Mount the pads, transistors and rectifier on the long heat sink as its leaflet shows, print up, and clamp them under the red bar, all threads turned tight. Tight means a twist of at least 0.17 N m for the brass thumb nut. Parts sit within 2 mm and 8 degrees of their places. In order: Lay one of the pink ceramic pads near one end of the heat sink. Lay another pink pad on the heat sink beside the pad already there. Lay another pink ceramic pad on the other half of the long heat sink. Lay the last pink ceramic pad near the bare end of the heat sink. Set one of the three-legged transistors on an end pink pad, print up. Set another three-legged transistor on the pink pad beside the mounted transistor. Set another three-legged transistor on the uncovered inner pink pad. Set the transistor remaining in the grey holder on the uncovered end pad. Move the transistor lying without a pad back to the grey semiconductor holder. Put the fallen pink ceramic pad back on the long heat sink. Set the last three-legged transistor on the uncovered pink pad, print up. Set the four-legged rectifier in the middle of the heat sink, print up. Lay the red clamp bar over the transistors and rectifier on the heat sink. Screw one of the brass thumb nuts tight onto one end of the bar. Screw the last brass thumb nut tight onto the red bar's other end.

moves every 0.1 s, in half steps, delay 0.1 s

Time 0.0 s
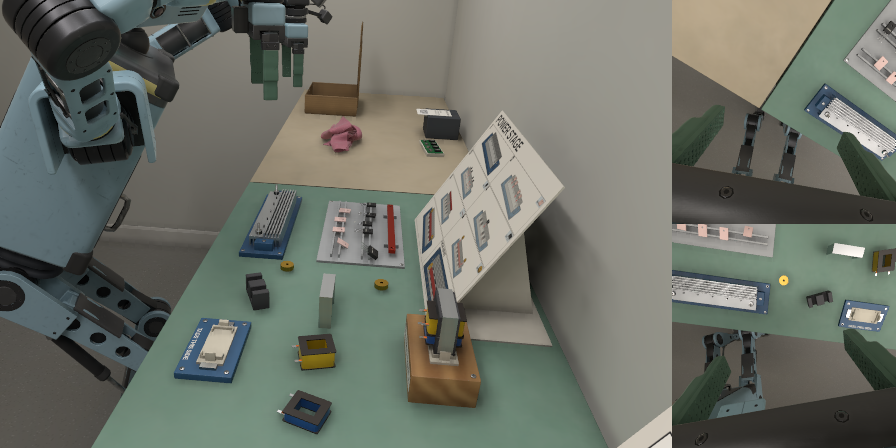C525 R467544471499600500530500405110e416516421 L469561578500600500530500404110e421526635

hold
B500499499
B500496497
B501491493
B501486490
B501482486
B501478483
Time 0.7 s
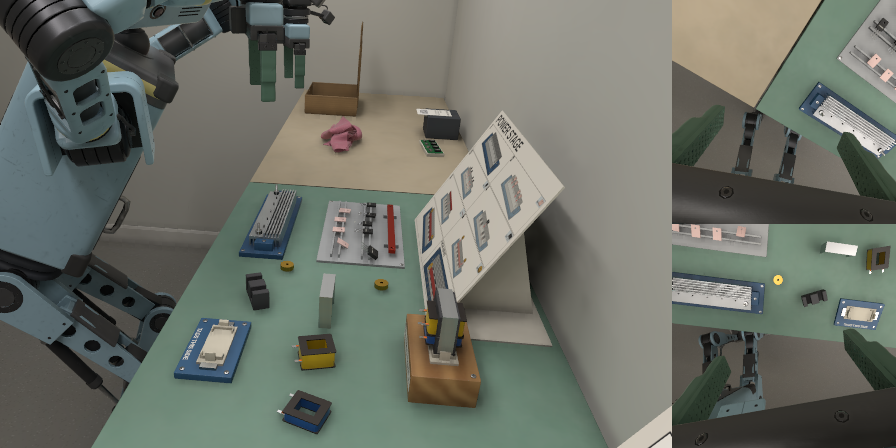C525 R467544466499600500529500404110e415516416 L471561573500600500528500404110e424526630

B501475481
B501472479
B501469476
B502467474
B502465473
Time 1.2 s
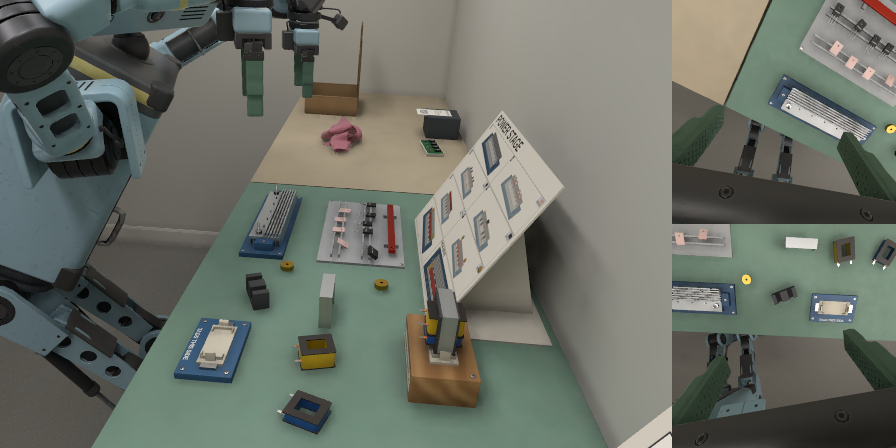C525 R466544445499600500521500402110e410516399 L478561551500600500520500402110e435526611

B502463472
B501462471
B501463471
B501463472
B502464472
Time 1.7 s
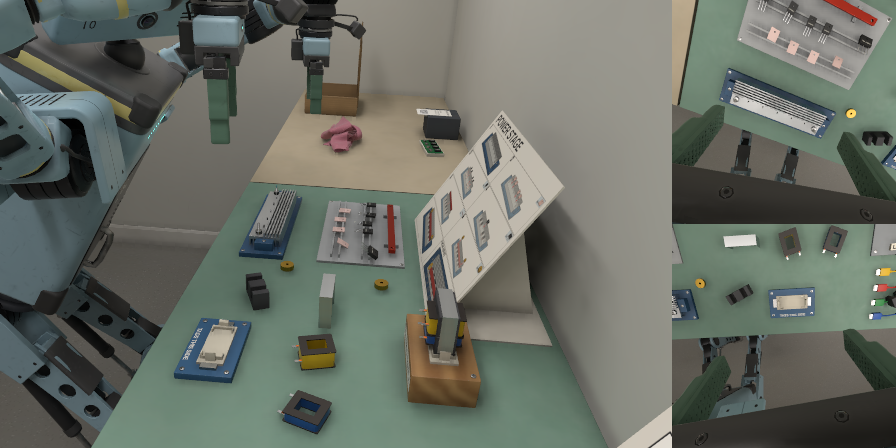C525 R462544414499600500510500401110e401516375 L485561518500600500510500400110e449526583

B502465473
B502467474
B501469477
B501472479
B501476481
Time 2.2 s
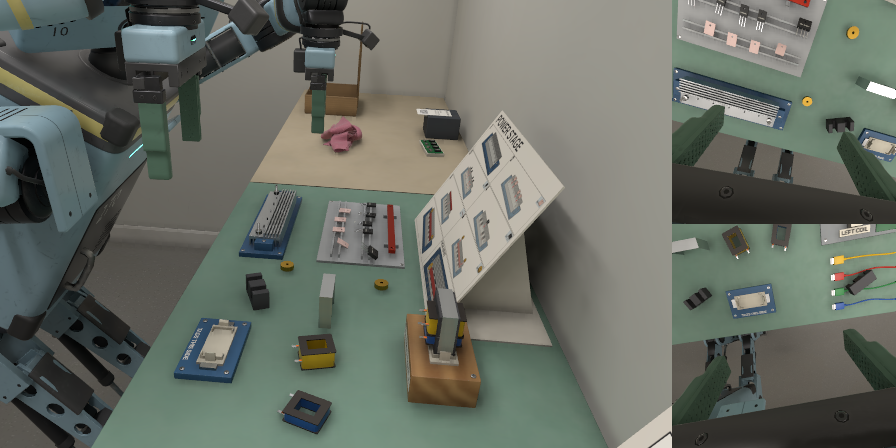C525 R455544386499600500501500400110e391516354 L489561488500600500500500400110e459526556

B501480484
B501483487
B501487490
B501491493
hold
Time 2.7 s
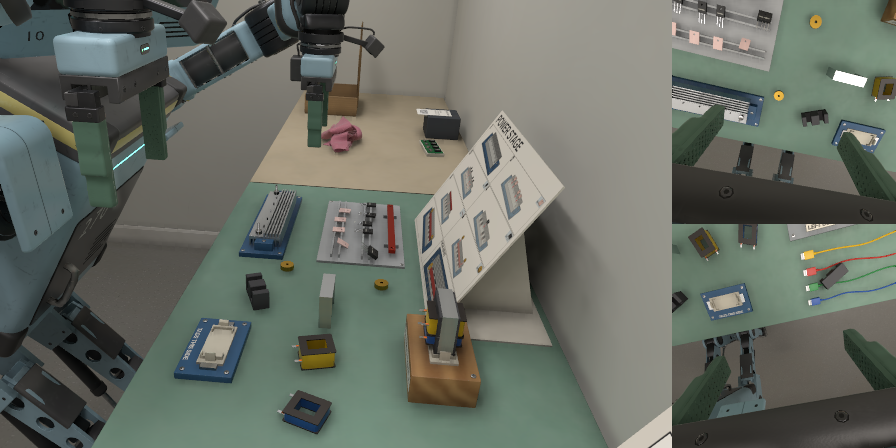C525 R449544371499600500495500400110e384516342 L489561470500600500494500400110e464526540

hold
hold
hold
hold
L503510503501500502460
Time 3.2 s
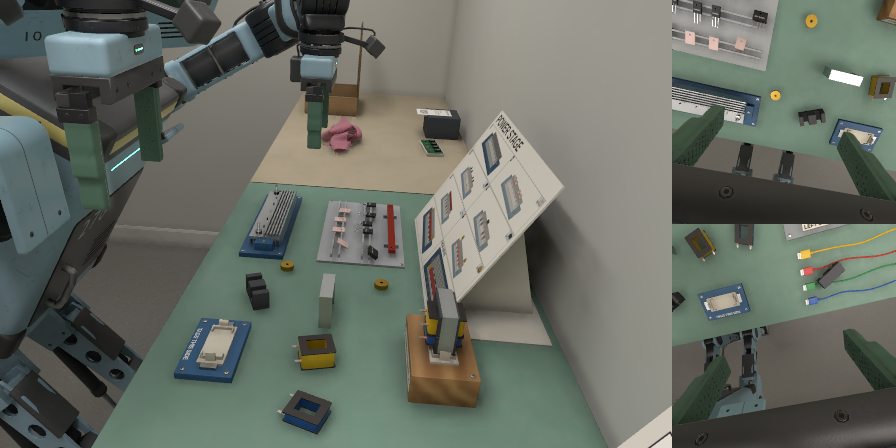C525 R449544370499600500494500400110e383516341 L489561469500600500494500400110e464526539

L509522512500500506460
L518544523501502513460
L523562532500502517460
L530576538500502522460
L531582541501502523462
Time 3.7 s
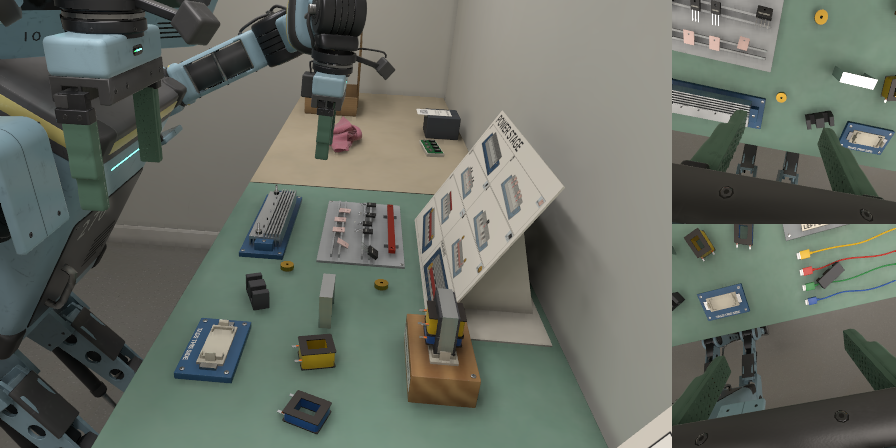C525 R449544370499600500494500400110e383516341 L492570473492600501493500400070e467533542

L532584543501502525500e517554515
L532584543501502525500
L532586543501502523500
L532586543501504523500
L534584542501504523500
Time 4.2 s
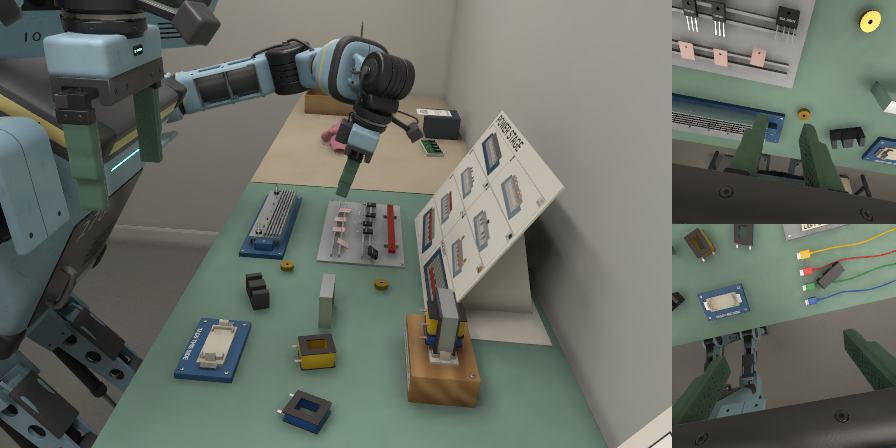C525 R449544370499600500494500400110e383516341 L501593485469595502491499400032e472549545

L531582539501502523500
L517580532501502519500
L501574525501502513500
L493554514
L489532504
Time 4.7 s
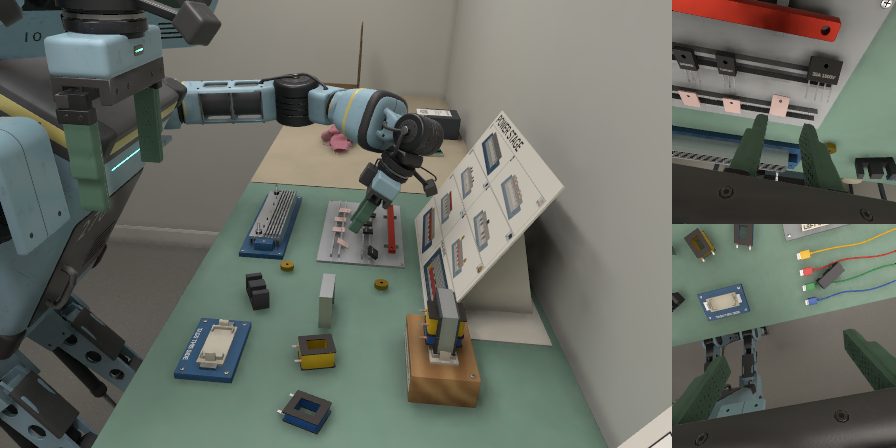C525 R449544370499600500494500400110e383516341 L507615494451587503489497401032e475564542

L491512499e500498506
hold
hold
hold
L494510502500500500497
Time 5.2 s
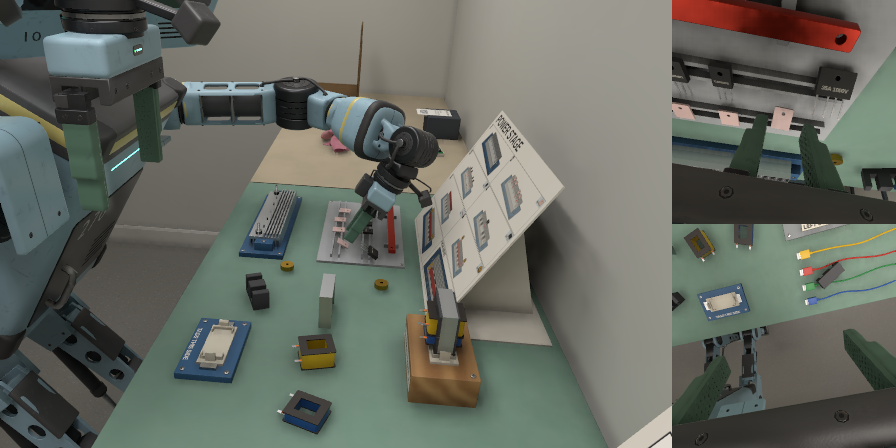C525 R449544370499600500494500400110e383516341 L505619495451587503489497401032e475565544

L489518504497498499500
L487522505
L488520503499500498497
L491514499
L496508500
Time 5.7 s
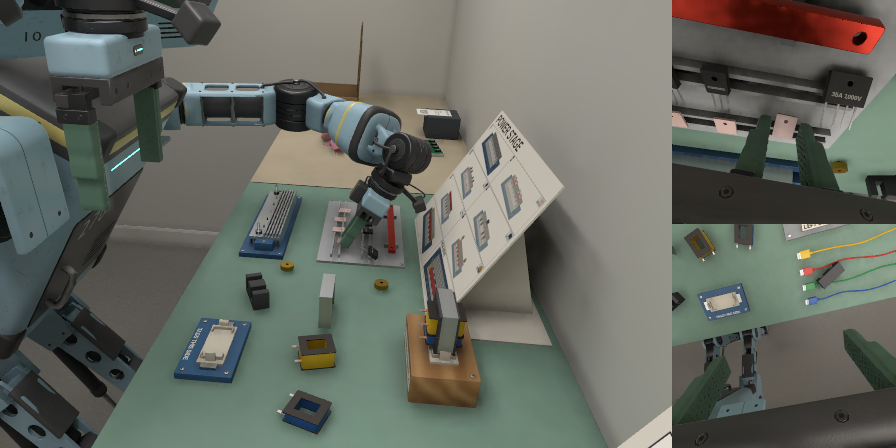C525 R449544370499600500494500400110e383516341 L503624496452588502489496401026e474567548

hold
L500504500500500500497
L500504500500500500496
L499504498
L499504498498500501497
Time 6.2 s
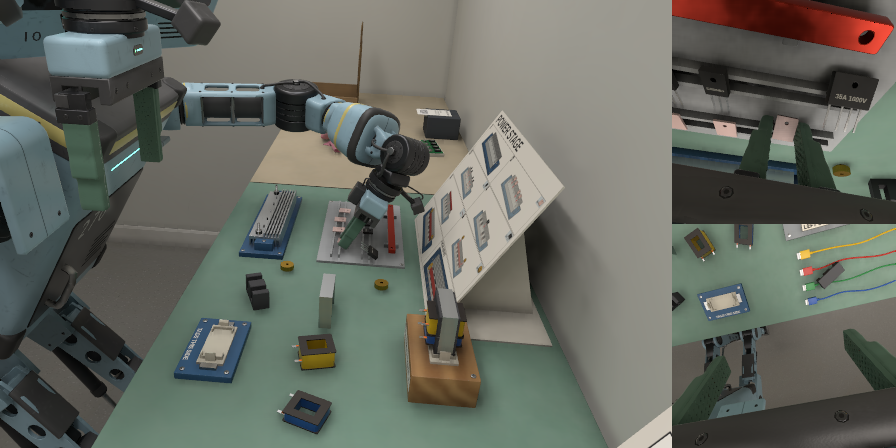C525 R449544370499600500494500400110e383516341 L502624496452588503489497401022e474567548

hold
L499504496500500500497
hold
hold
L499502498498498501496
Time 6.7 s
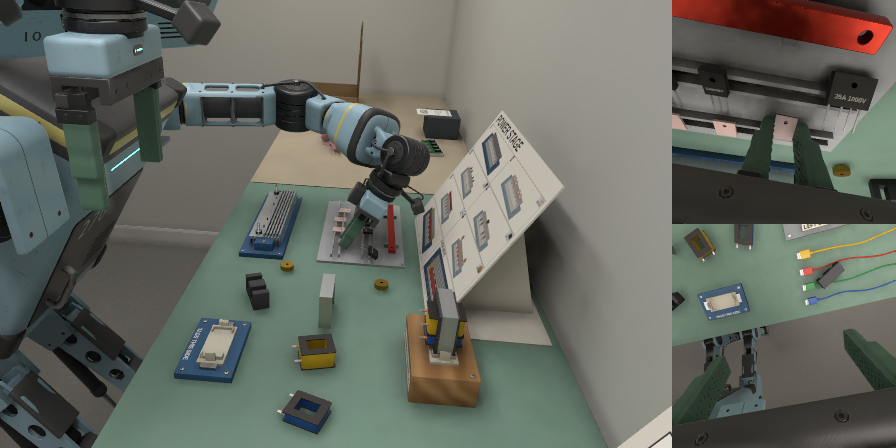C525 R449544370499600500494500400110e383516341 L502624496452588503488497401019e474567548

L499492498498498501509
L495480498
L481464501500500494500
L463456504500500485500
L443466508500498478500
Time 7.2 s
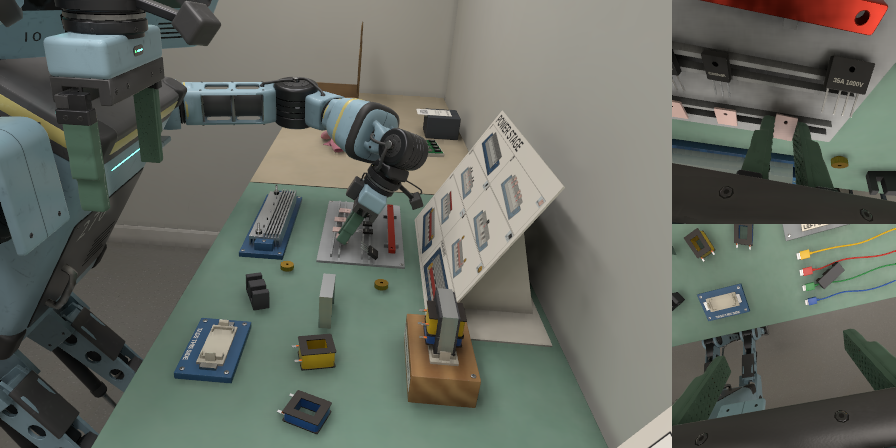C525 R449544370499600500494500400110e383516341 L500620495453588502489497401020e473565550

L426480508499496477500e474468570
L417486507500496472500
L411486509501496470500
L409484508500498468500
L409484508499498470500
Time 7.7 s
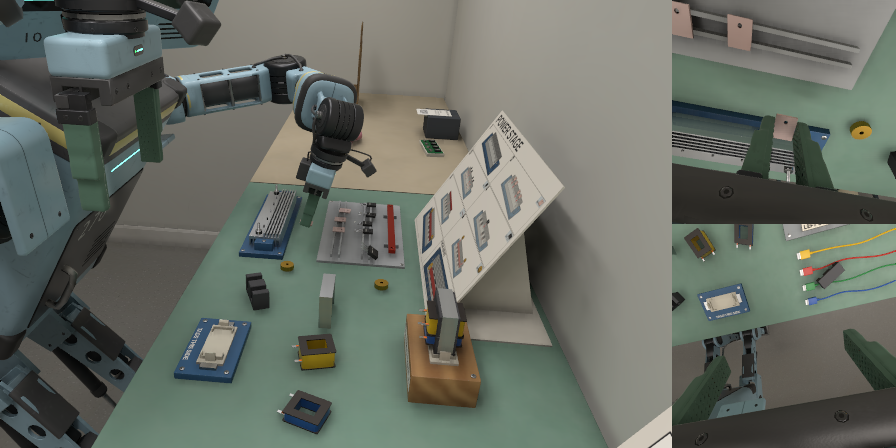C525 R449544370499600500494500400110e383516341 L480614498477597501492499400020e466557569

L418494509500498472500e477474529
L432510508500498478500
L458520504499498487500
L483526500
L498520501
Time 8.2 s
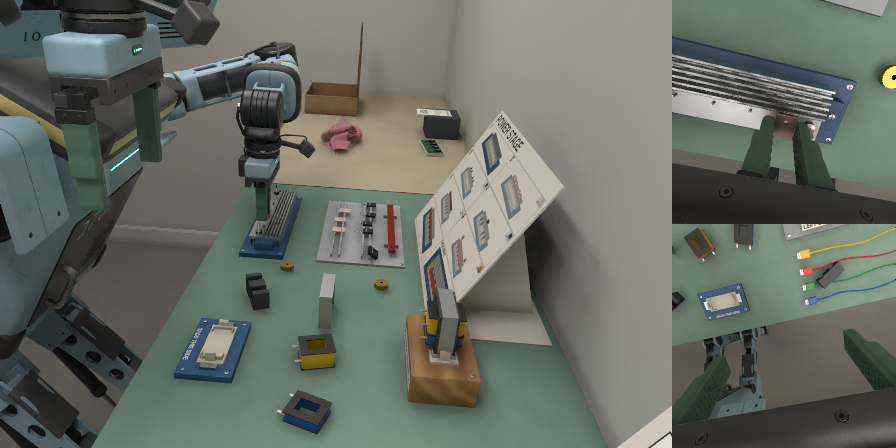C525 R449544370499600500494500400110e383516341 L461614500499600500493500400020e461552577

L500508500502500499500
hold
hold
L498500501498500507500
L496500501499502513500
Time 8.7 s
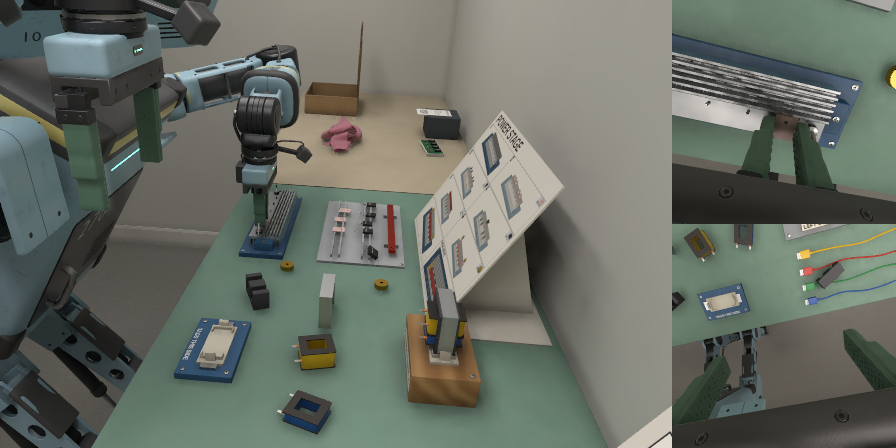C525 R449544370499600500494500400110e383516341 L460616500500600501494501400020e461553576

L496502501500502511500
L498506501
L500508500
L500508500
L500508500
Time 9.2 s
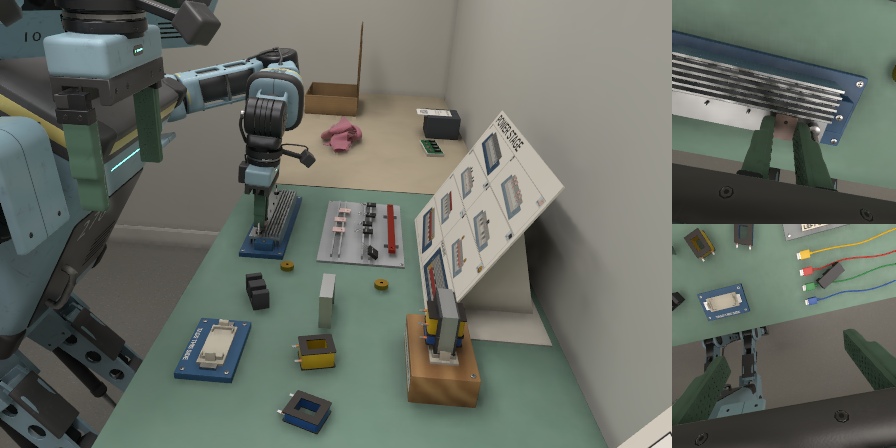C525 R449544370499600500494500400110e383516341 L460617500493600500493500400020e462555577

L500508500
L500506500
L500504500
hold
hold
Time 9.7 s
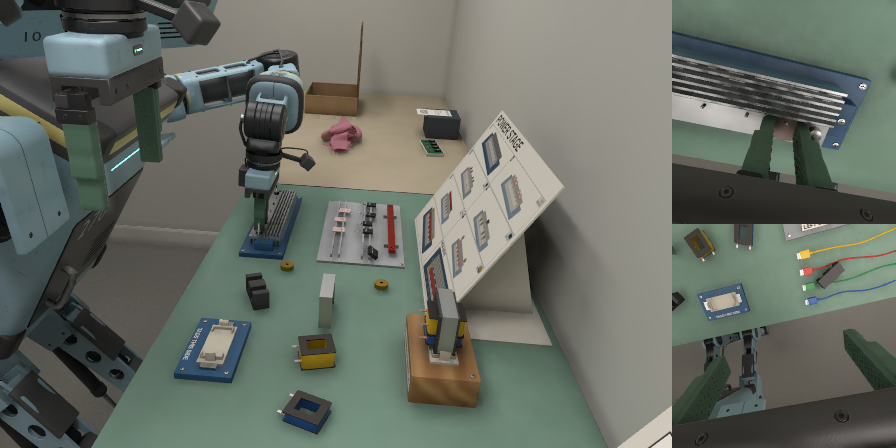C525 R449544370499600500494500400110e383516341 L460619500494600500493500400020e462556577

L501502502500500500510
L501502502500500500503
L499494498
L499480496
L513466501
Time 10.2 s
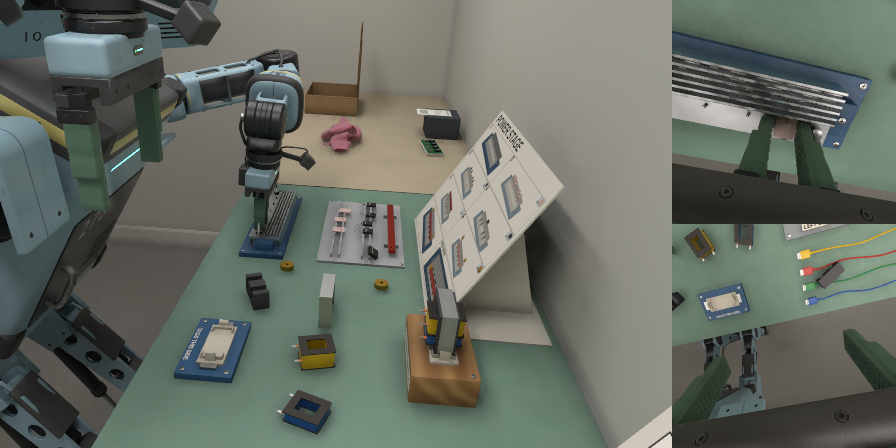C525 R449544370499600500494500400110e383516341 L460618500493600500493500400023e462556577

L536458509e490476508
L564468515499500498509e489480511
L591490522500500496500
L607504526500500494500
L610510527500498494500
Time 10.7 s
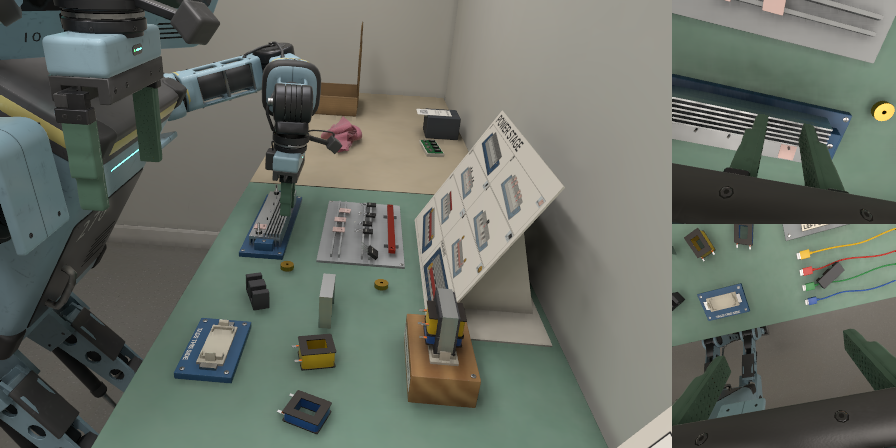C525 R449544370499600500494500400110e383516341 L476611504496600500493500400032e460552578

L607512526
L597518522500500496500e511506485
L571524515e509508490
L535528508500500496500
L510526503
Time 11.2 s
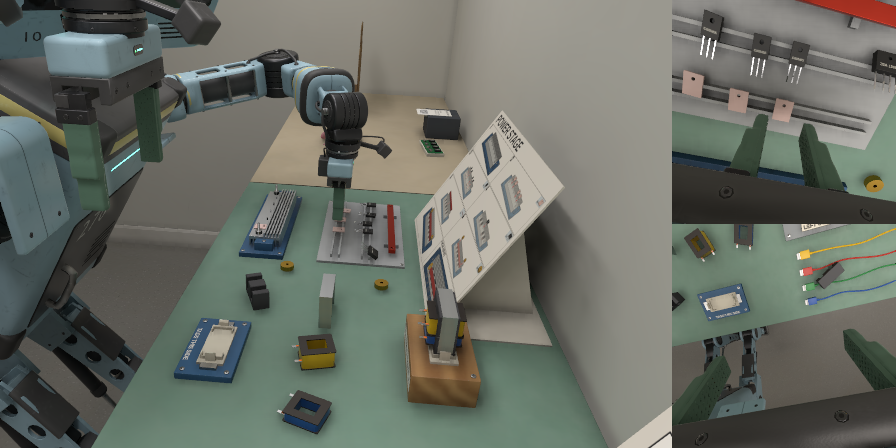C525 R449544370499600500494500400110e383516341 L500616509499600500494500400032e462556576

L500512500
hold
hold
L498510501500500500497
L496520501500502500496
L498526501
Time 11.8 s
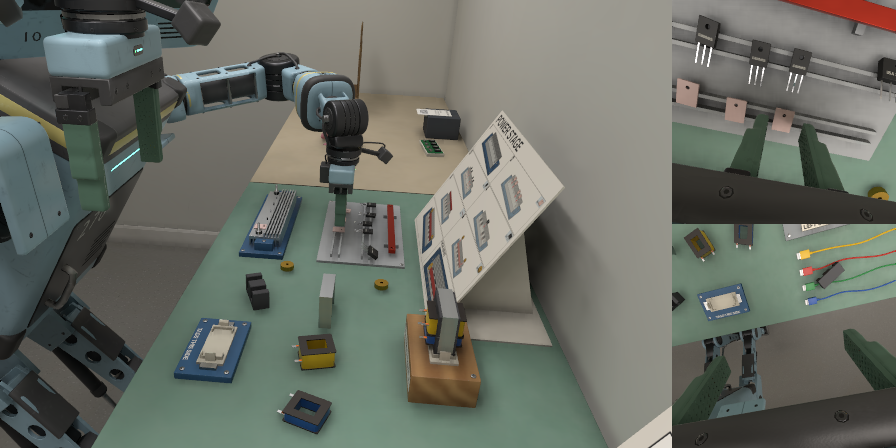C525 R449544370499600500494500400110e383516341 L500619509500600500494500400028e462558576

L500524500
L500516500
L500508500
hold
L500504500500500500497
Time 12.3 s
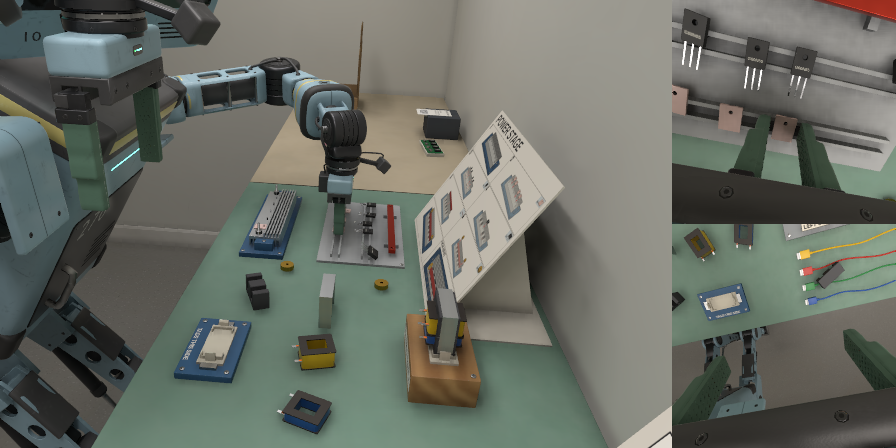C525 R449544370499600500494500400110e383516341 L500624510500600500493500400027e462560577

hold
hold
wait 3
L500504500500498500497
hold
L500504500500500500497
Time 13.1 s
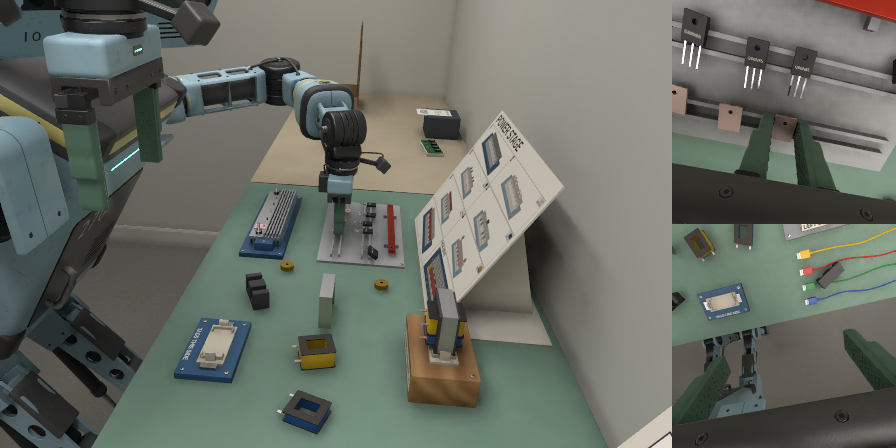C525 R449544370499600500494500400110e383516341 L500624510500600500493500400022e462560577

hold
L500504500500500500497
hold
L500496500
L500484500500500500496
L487468499500500500509
L461458498
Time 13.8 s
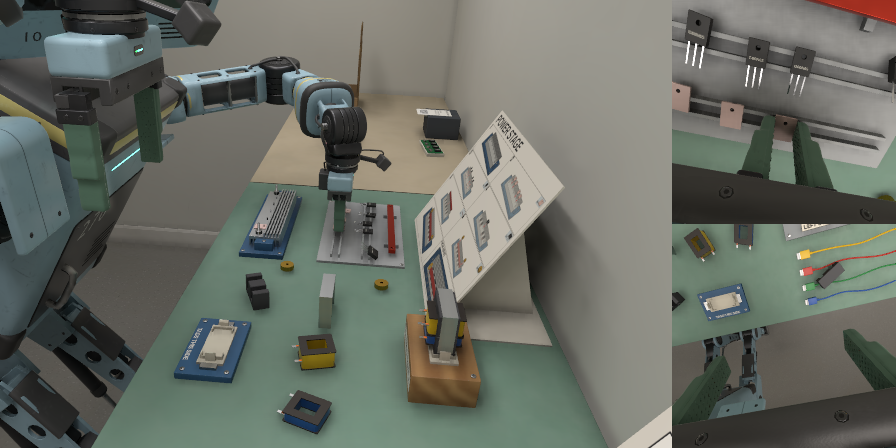C525 R449544370499600500494500400110e383516341 L500621509500600500493500400019e462560577

Re500500500 L431460499e481474523
L409470497e476474527
L395480496
L391482496
L398488497
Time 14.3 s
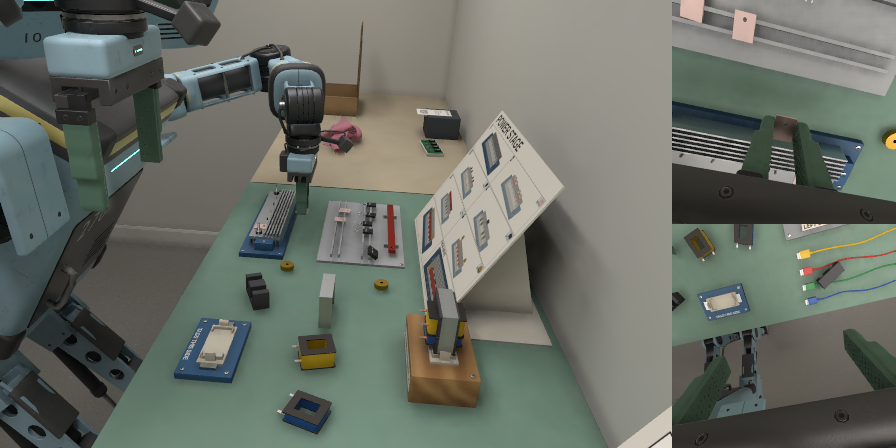C525 R449544370499600500494500400110e383516341 L477613509501600500493500400020e457554583

L409502497
L437514497
L471524498e501504497
L493524498
hold
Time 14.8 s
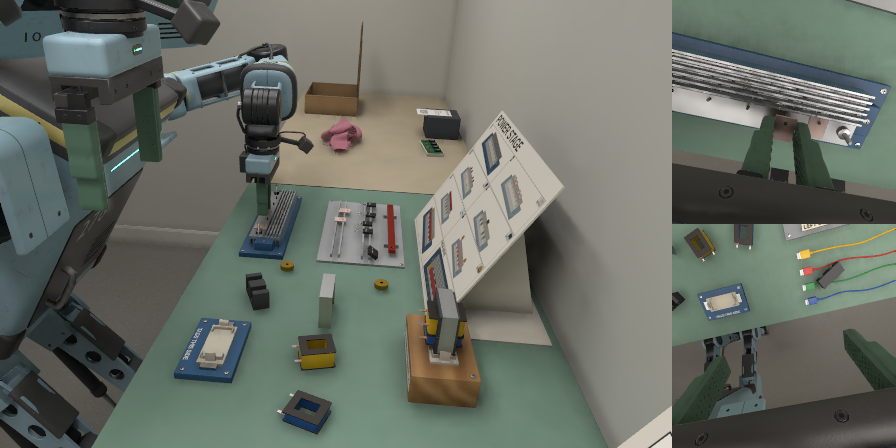C525 R449544370499600500494500400110e383516341 L460615509500600500493500400020e455554585

hold
hold
L501504502
L501508502
L501510502
L500508500
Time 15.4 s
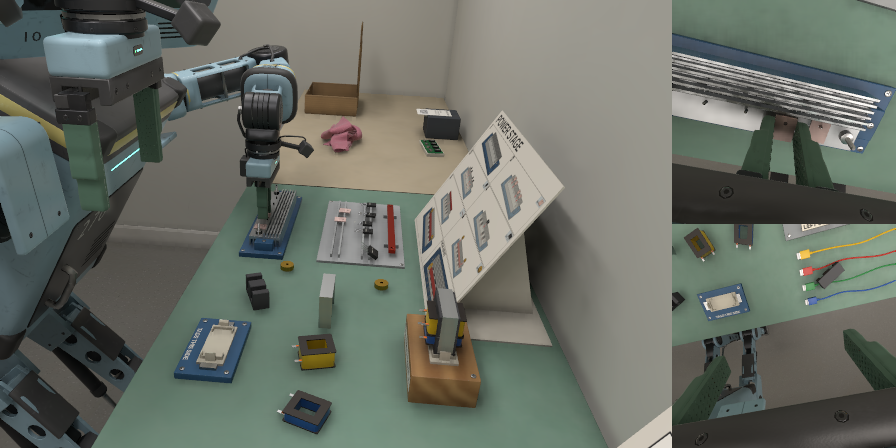C525 R449544370499600500494500400110e383516341 L460617509500600500493500400020e455555586

L500508500
L500508500
L500506500
L500504500
hold
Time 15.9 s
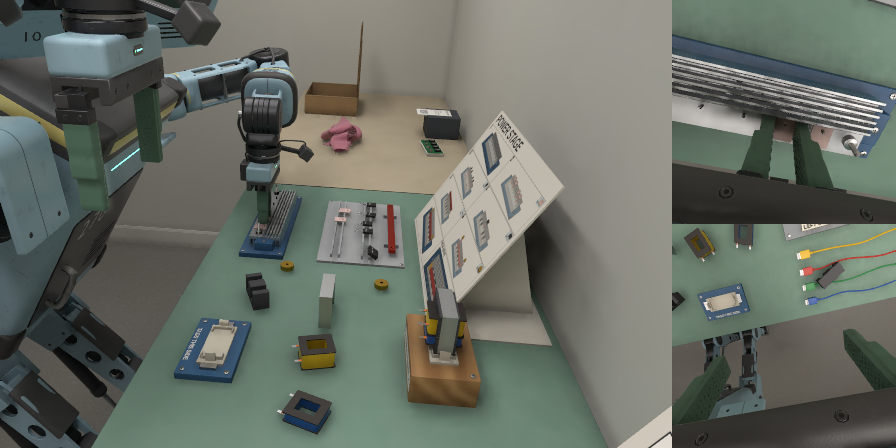C525 R449544370499600500494500400110e383516341 L461619509500600500493500400020e455556586

hold
L500502500500500500510
L500502500500500500504
L500494500
L499480498
L512466504
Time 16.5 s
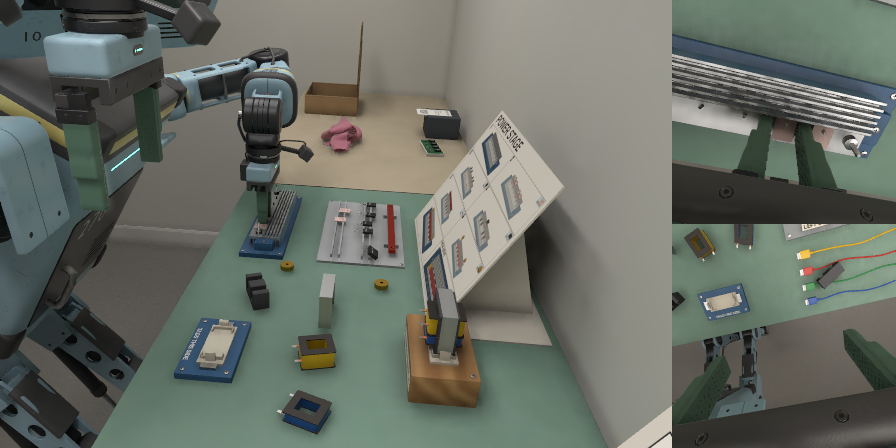C525 R449544370499600500494500400110e383516341 L460619509500600500493500400024e455556586

L537458511
L552466518500500500508
L555486519
L555500519e497502503
L555504519e497498503
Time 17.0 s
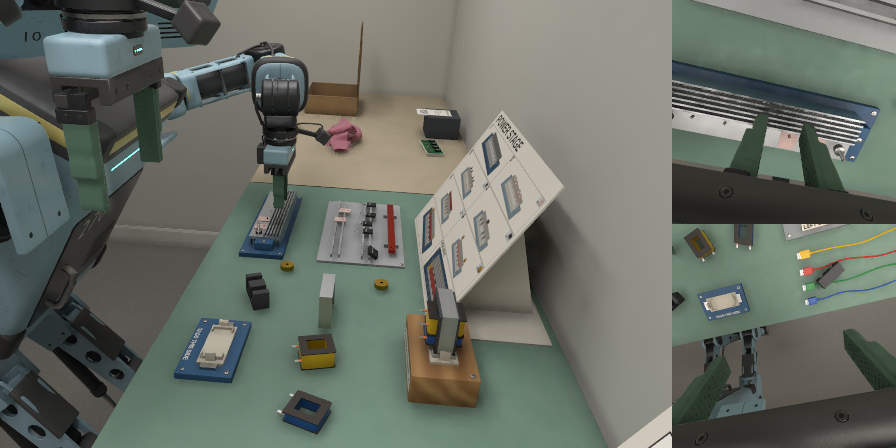C525 R449544370499600500494500400110e383516341 L470611512500600500493500400032e453554587

L555504519
L554504517
L554504517500500500500
L552506518
L560508521
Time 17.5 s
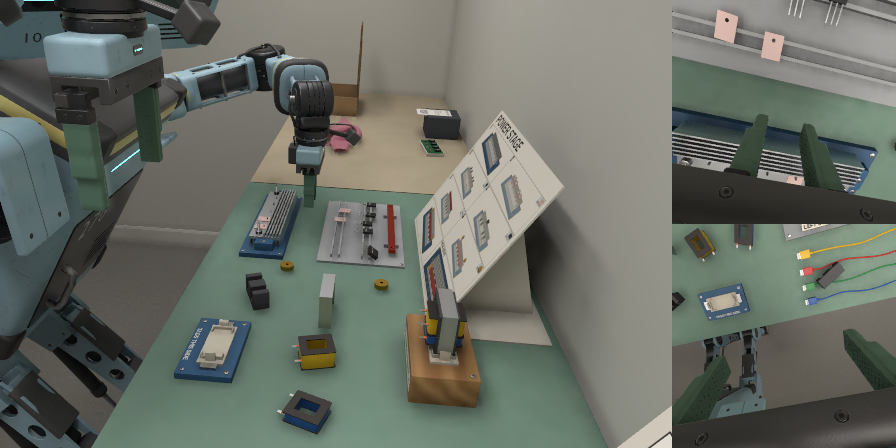C525 R449544370499600500494500400110e383516341 L485612517500600500493500400032e454555587

L574514524
L566522521
L535530512e508508493
L510524503
L500510500
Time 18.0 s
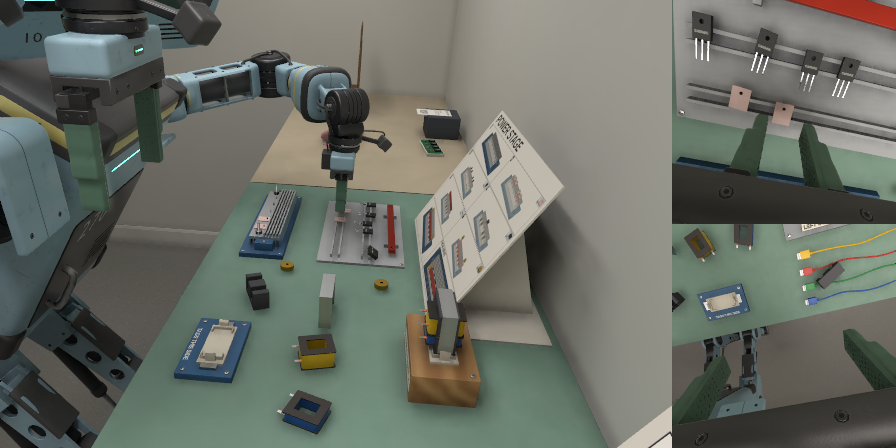C525 R449544370499600500494500400110e383516341 L501617522499600500493500400032e456558585

hold
hold
hold
L500510500500500500497
L500522500500500500496
L498526501
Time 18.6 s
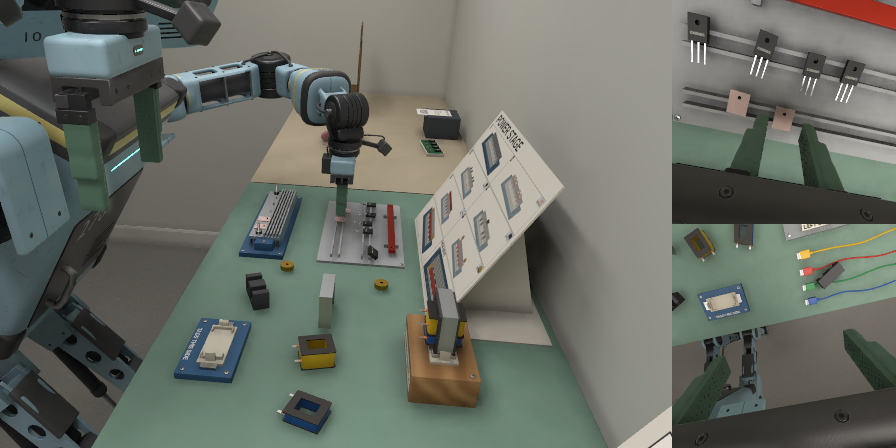C525 R449544370499600500494500400110e383516341 L501619522500600500493500400028e456559585

L500522500
L500516500
L500508500
hold
L500504500500500500497
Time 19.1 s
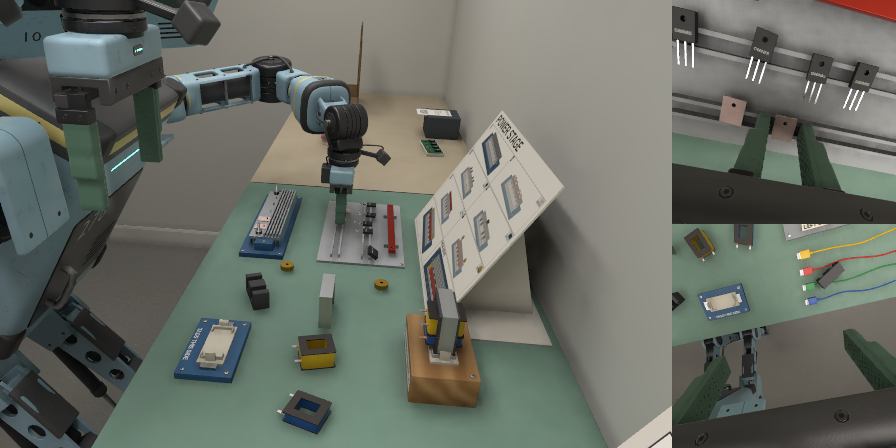C525 R449544370499600500494500400110e383516341 L501624522500600500493500400028e456561585

L500504500500500500496
hold
L500504500500500500497
hold
L500504500500500500497
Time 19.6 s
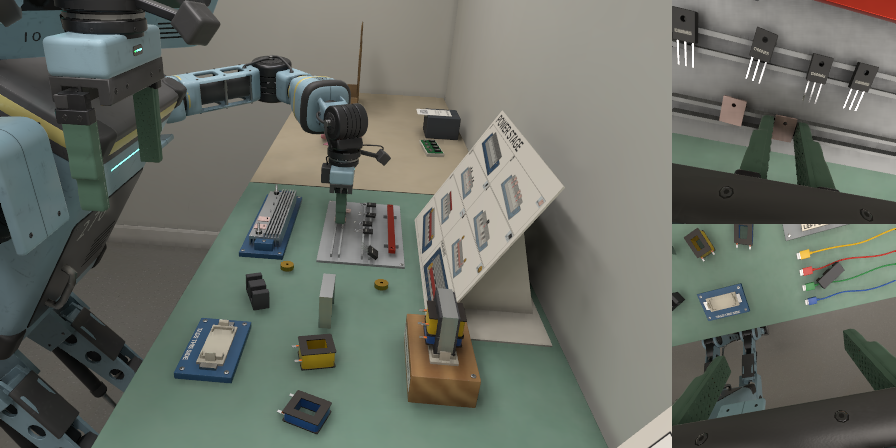C525 R449544370499600500494500400110e383516341 L501624522500600500493500400021e456561585

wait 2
L500502500
L500490500
L496476500
L474462504
L447456508
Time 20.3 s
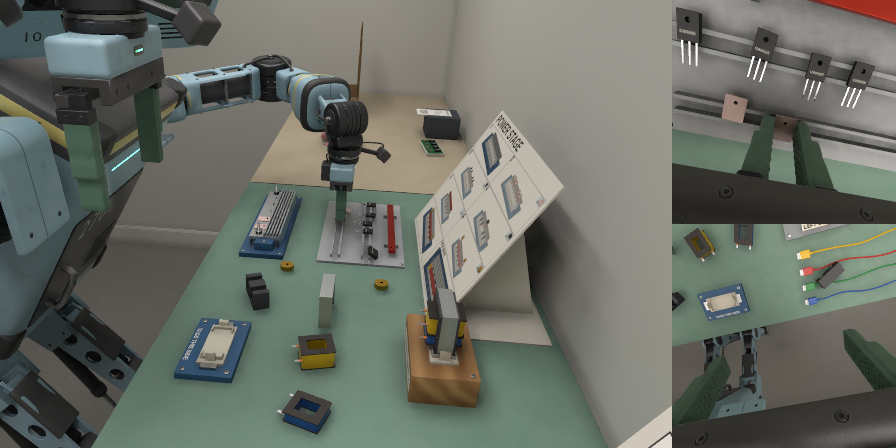C525 R449544370499600500494500400110e383516341 L500621522500600500493500400020e456560585

L419464513e461482537
L400476514e454486542
L394482514e450492543
L396484513e453496538
L404496512
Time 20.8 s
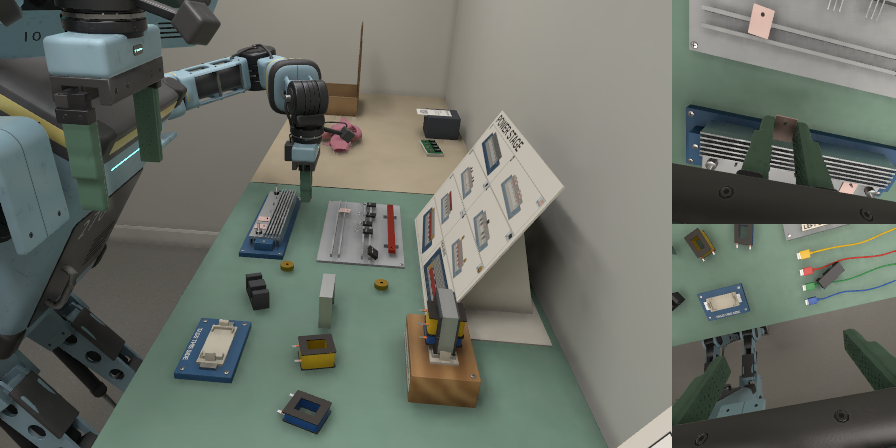C525 R449544370499600500494500400110e383516341 L478613525501600500493500400020e446556595

L420508510
L454520508
L486526501
L500520500
L500508500501500502500
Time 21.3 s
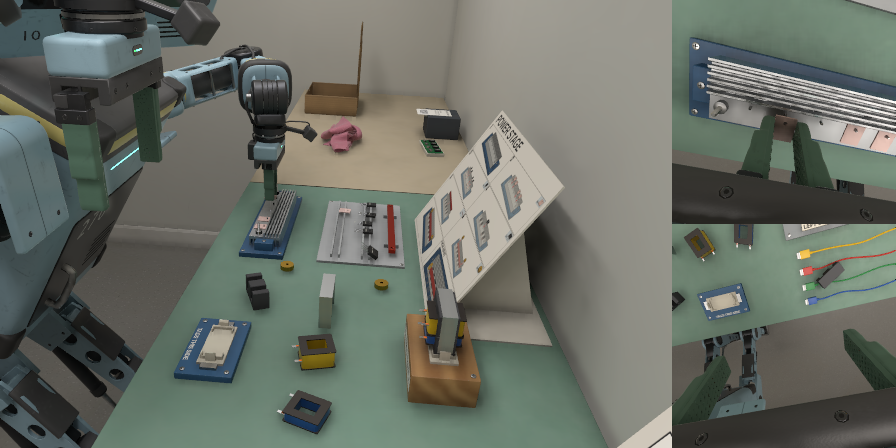C525 R449544370499600500494500400110e383516341 L462615527500600500493500400020e438559601

hold
L500498500
hold
L502502499
L502506499
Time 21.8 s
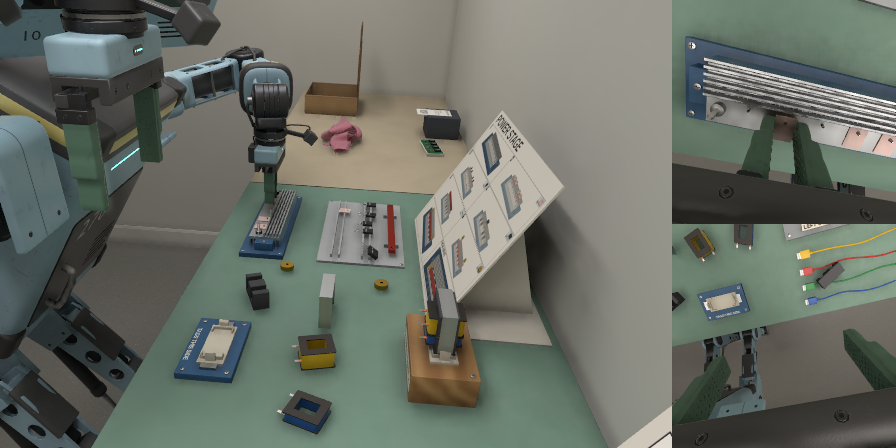C525 R449544370499600500494500400110e383516341 L462616528499600500493500400020e438559601

L501508502
L501508502
L500510500
L499508498
L500506500
